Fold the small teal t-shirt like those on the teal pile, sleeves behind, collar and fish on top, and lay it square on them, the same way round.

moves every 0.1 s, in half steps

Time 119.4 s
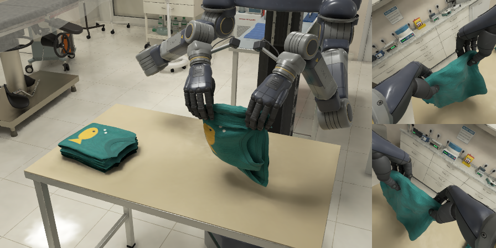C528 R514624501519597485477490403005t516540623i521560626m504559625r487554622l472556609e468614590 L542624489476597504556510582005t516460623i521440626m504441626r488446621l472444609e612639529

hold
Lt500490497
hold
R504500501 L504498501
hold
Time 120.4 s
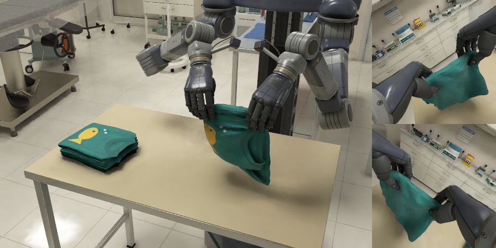C528 R514624501519597485477490403005t516540623i521560626m504559625r487554622l472556609e468614589 L543624489476597504556510582005t516460624i521440626m504441625r488446622l472444609e612639529

hold
hold
hold
hold
hold
R497496495498500502500 L499498494498500502500
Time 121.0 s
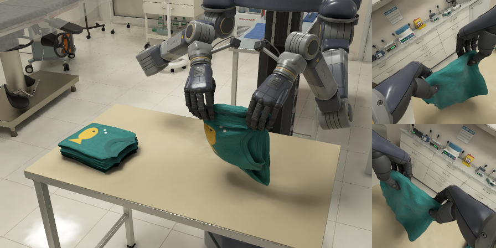C528 R514624501519597485477489403005t516540623i521560626m504559625r487554622l472556609e468614589 L542624488475597504556511582005t516460624i521440626m504441625r488446622l472444609e612639529

R495496487496500501500 L495496487496500501500
R492496482493500503500 L492496480493500503500
R489496477493500505500e501494496 L491496477493500503500
R488496473491500504500e501494496 L490496473491500504500
R486494470491500504500t500511496i500491497m500496499 L487494468488500506500
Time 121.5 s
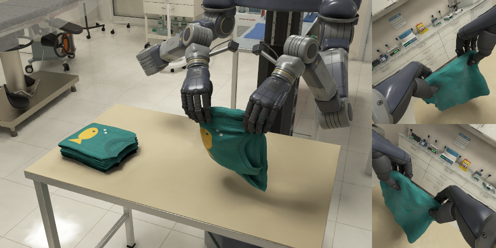C528 R511623494516596478477482404005t516540623i521560626m504559625r487554622l472556609e468614589 L539623481473596498555518581005t516460624i521440626m504441625r488446622l472444609e612638529

R485494468489502504500t501514495i500489496 L487494466488498506500t501487495i500509497m500505498
R484492463488502506500t500511496i500491497 L486494464488498506500t500489496m500504498
R484494462488500506500t501514495i499489496 L484494462488500506500t501487495m500505498
R485494460487500505500t501516494i499488496m500494498 L483494459488500506500t501485494i499511496
R481494459487500505500t501519492i499486495m500494497 L483494459487500505500t501482492i499512495m501506497
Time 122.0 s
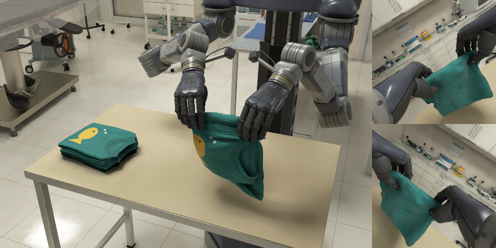C528 R506622482512594468478471407004t516541623i521560626m504559626r487554622l472556609e470614586 L534622470468594488554529579004t516459623i521440626m503441625r488446622l472444609e611637528

R481492459487500505500t502522490i499484494m500493496l500499500e504496493 L483492459487500505500t502479491i499514495m501507497
R483492459487500505500t502524488i499482493m501492496 L483492459486500507500t502477489i499516494m501508496
R483494459486500507500t502524489 L483494459486500507500t502477489
R483494459486500507500 L483494459487500505500t502477489
R482494461487500505500i500482493 L483494459487500505500
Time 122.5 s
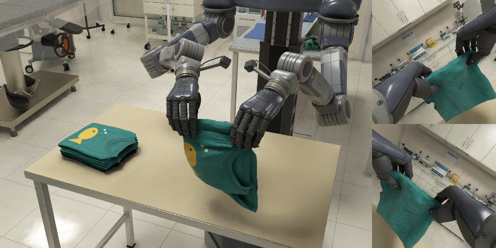C528 R501620470507590457480459411003t516542623i520560626m505559625r487554622l472555609e472614583 L529621457464590476553541575003t517458623i522439626m504441625r488446622l472444609e609635527

R482494461487500505500r500499499 L484494462488498508500
R484494463487500505500 L484494463488498508500
R485494466489500504500t501521491i498483494m500492497 L485494466488500506500t501480491i499515494m500507497
R484494470491502504500t501519492i498484494m500493497 L487494468489500504500t500488496i499511497m500505498
R488494473491502504500t500511496i499489496m500495498e509492488 L488494473491500504500t500492497i499509497m500504498
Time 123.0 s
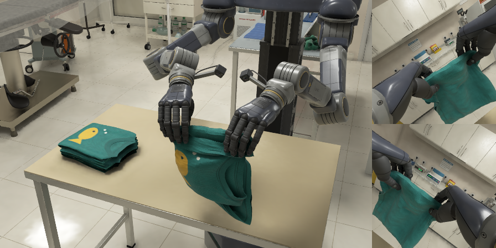C528 R496619459503586448482450416003t517542623i521561626m504560626r487553622l472555609e475614580 L524619447460585467550551570004t517459623i522439626m504441626r488446622l472444609e607632525

R489494475491500504500t500509497i500489497r500498500 L491494475491500504500
R492496482493500503500 L492496480493500505500m500505498l501501500
R495498487493500503500 L495496487495500503500
R497498493l500499500 L497496493
Rt500511496
